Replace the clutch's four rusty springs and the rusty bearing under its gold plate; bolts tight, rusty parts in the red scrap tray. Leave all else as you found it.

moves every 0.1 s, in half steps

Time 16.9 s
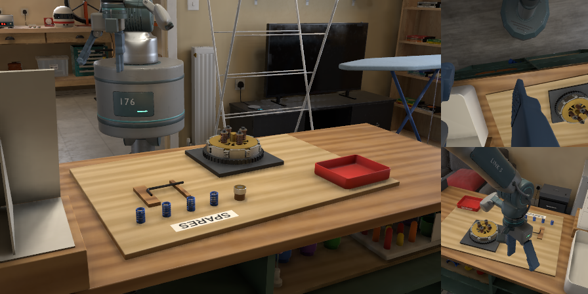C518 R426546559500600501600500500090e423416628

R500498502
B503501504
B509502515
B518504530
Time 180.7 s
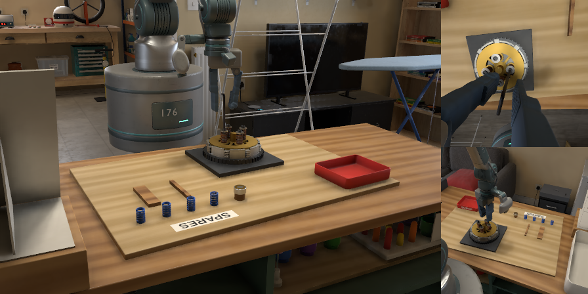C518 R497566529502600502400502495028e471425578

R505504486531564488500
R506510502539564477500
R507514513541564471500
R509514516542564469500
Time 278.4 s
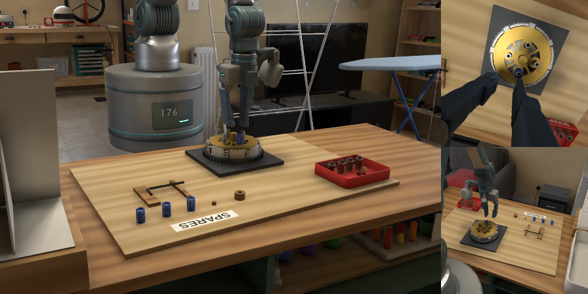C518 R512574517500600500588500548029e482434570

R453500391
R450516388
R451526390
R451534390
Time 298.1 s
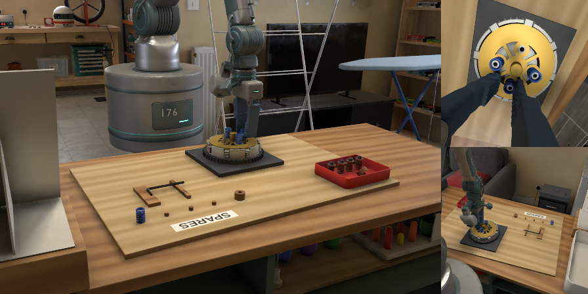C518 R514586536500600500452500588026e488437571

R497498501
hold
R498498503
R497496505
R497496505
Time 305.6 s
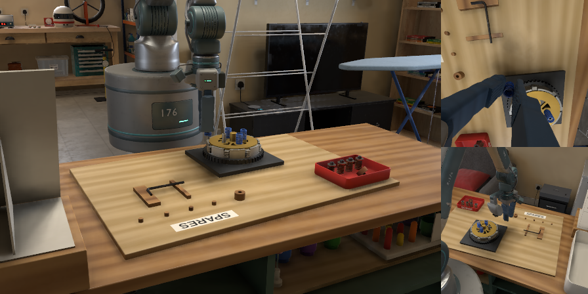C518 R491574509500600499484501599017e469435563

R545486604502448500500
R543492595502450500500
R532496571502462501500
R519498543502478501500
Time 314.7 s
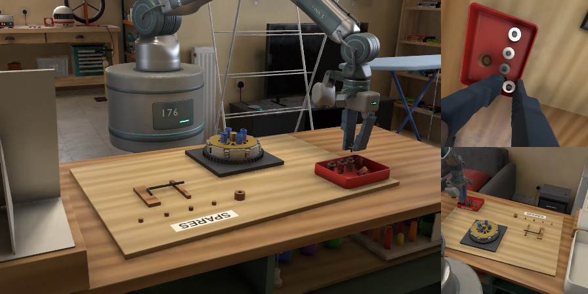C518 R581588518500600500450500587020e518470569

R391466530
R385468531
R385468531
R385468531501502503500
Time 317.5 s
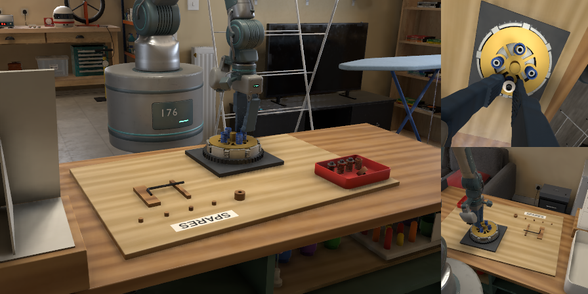C518 R514583536500600500451500587020e486434573

hold
hold
hold
hold
R496496503
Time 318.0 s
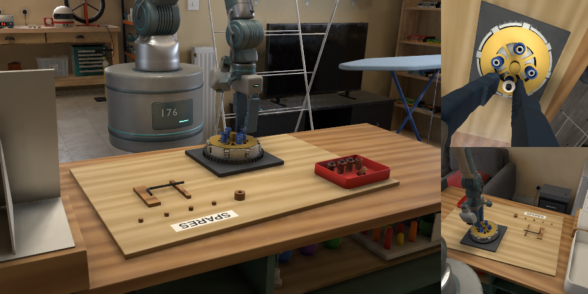C518 R514583536500600500451500587027e486434573

R495496504
hold
hold
hold
R499476502
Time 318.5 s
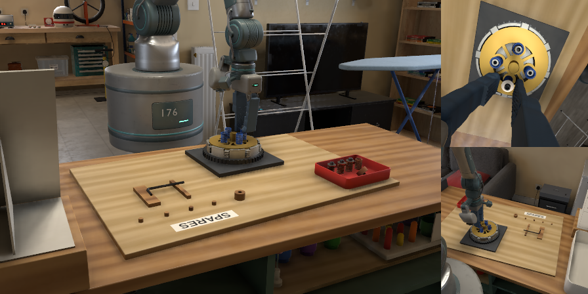C518 R514582537500600500451500587027e486434574

R503456499
R524454486
R552466469
R578484452
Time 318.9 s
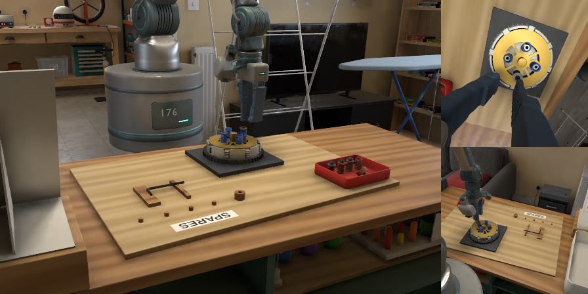C518 R519574533500600500451500587027e485431577

R592500442
R598516440
R597528442
R592536442
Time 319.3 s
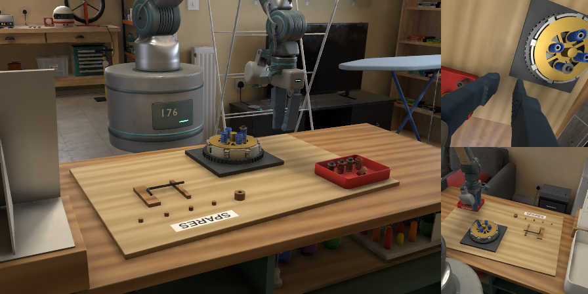C518 R540577520499600500451499587027e497443570

R590538443
R589538445
R585536447499498497500
R564528460
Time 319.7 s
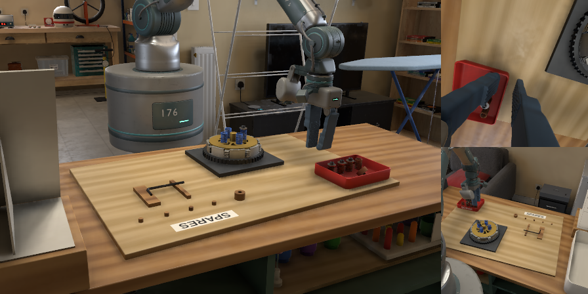C518 R560586508499600501451499587027e508462563

R538518474
R516506488
hold
hold
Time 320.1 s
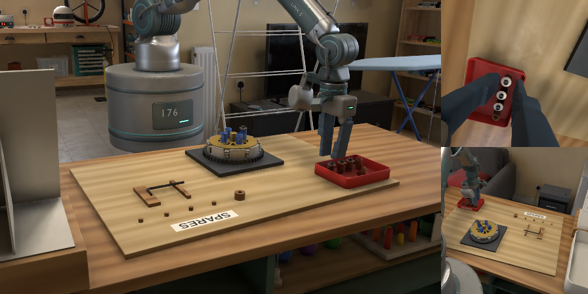C518 R565589504500600500450499587027e511469561

R499512497
R500526496
R499530497
R498522499498500499500
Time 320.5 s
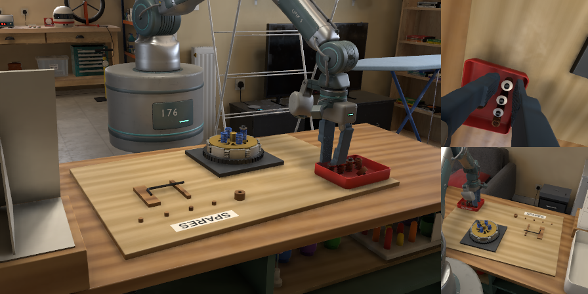C518 R566593504500600500450500587027e512473560

R498516499
R501510498
hold
hold
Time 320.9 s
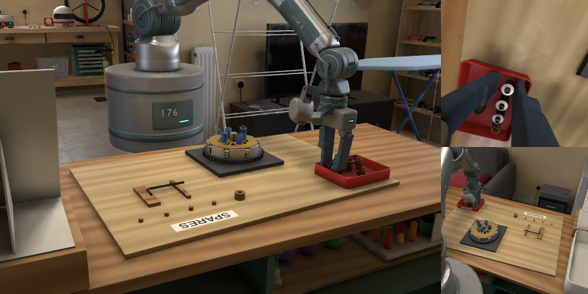C518 R566596503500600500450500587027e512475559

R497496501500500500490
hold
hold
hold
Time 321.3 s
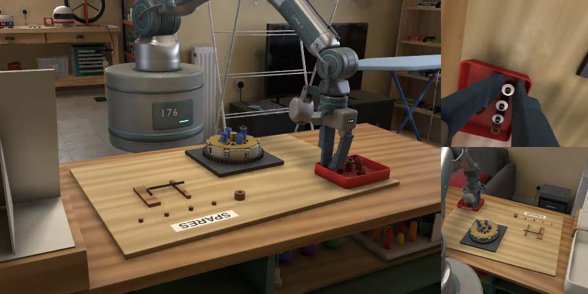C518 R566596503500600500450500587020e512475559

hold
hold
R497476501
R492456502
R468448512
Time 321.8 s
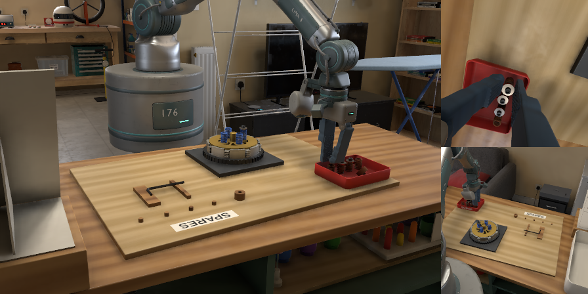C518 R565591503500600500450500587020e511472560

R441452522
R419454529
R404458535
R398460538
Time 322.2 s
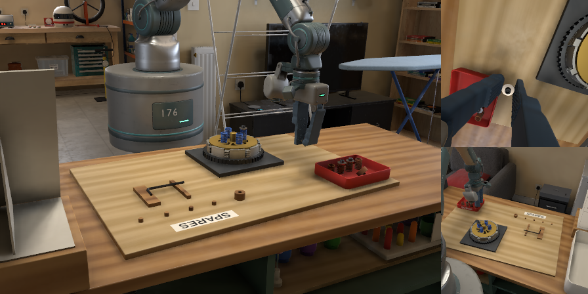C518 R547582510501600499450501587020e502454564

R395460539
R394464541502502501500
R394468541
R395478539
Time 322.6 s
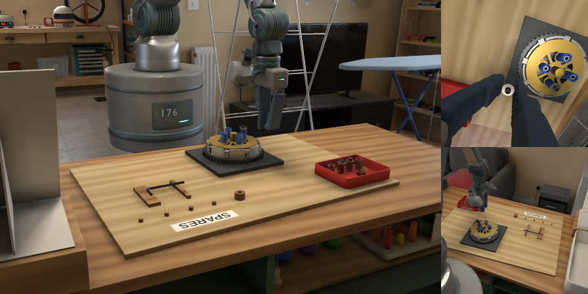C518 R525575519501600499451501587020e489439569

R395488540
R395496540
R402498536
R425498527
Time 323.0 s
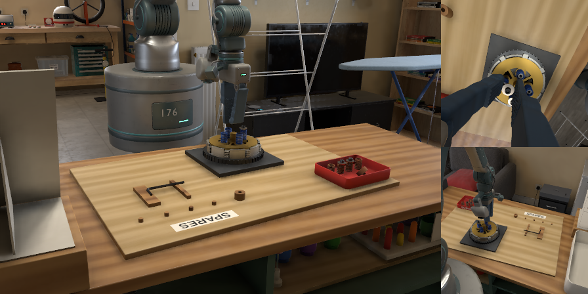C518 R503574527501600500451501587020e478430573

R453498517
R478500511
hold
R499498502
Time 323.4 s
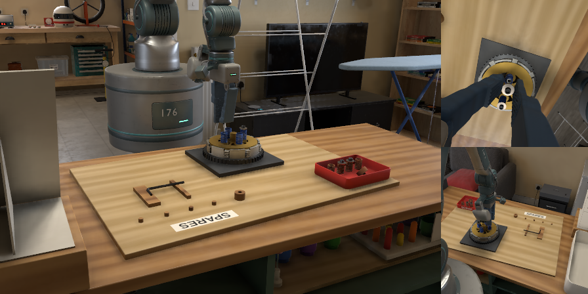C518 R499574528500600500451500587020e475429573

hold
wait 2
R501498503
hold
hold
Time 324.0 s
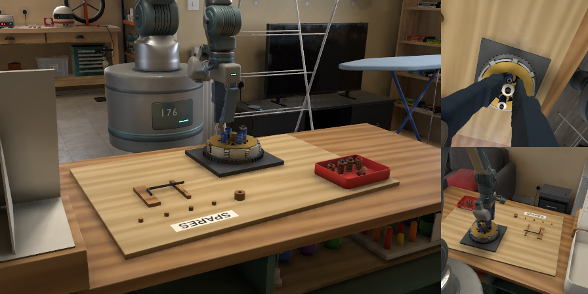C518 R499574528500600500451500587020e475429573

hold
R501510503
R501522503
R501526503
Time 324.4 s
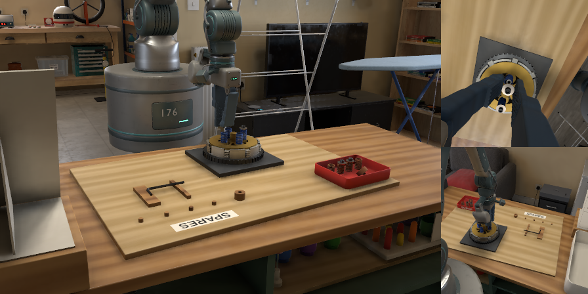C518 R500578528500600500451500587020e476430572

R501522503
R499518502
R499512502
R499504502
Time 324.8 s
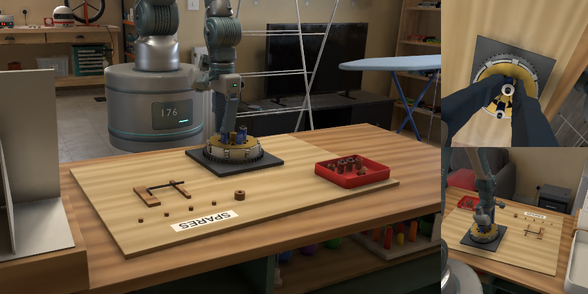C518 R500581528500600500451500587020e477433569

hold
hold
R497502501
R497500501
hold
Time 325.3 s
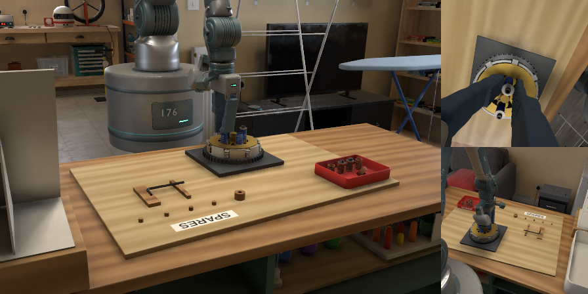C518 R500581528500600500451500587020e477433569

hold
R502498501
hold
R501498503
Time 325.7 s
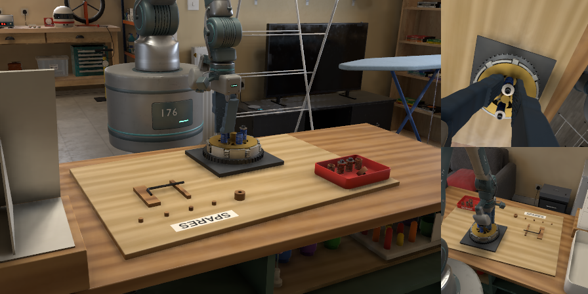C518 R500581528500600500451500587020e478433569

R500498504
hold
hold
R497498505
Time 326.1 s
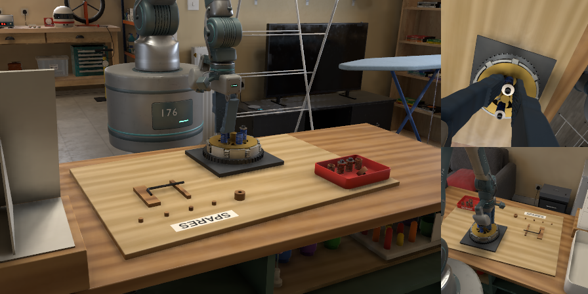C518 R500581528500600500451500587020e478433569

hold
R499498502
R499500502
hold
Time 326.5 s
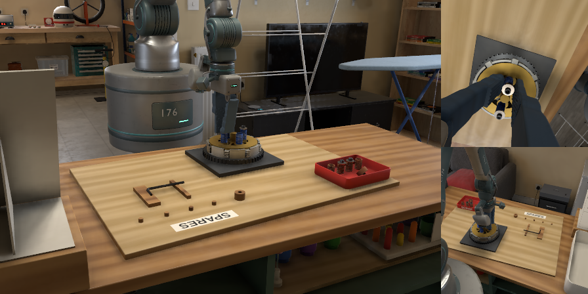C518 R500581529500600500451500587020e478433569

hold
hold
R499502502
R499504502
hold
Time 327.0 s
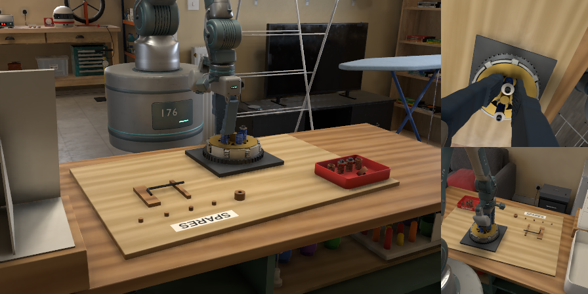C518 R500582528500600500451500587020e478433569

R501500503
hold
hold
R498498503500500500507
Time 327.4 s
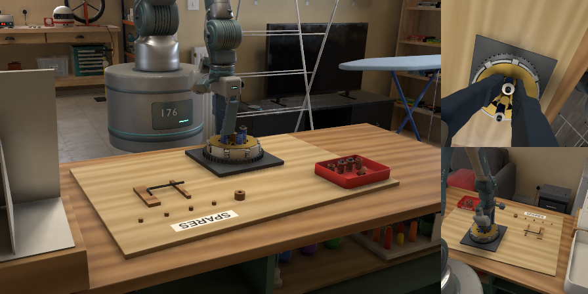C518 R500582528500600500451500587020e478434568

hold
hold
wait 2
R498496503
R497496505
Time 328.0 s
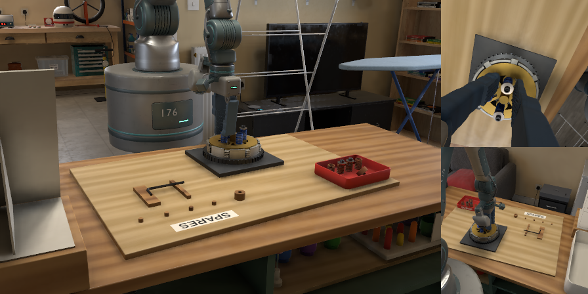C518 R500582529500600500451500587027e478433569

hold
hold
hold
R499474502
R506452501
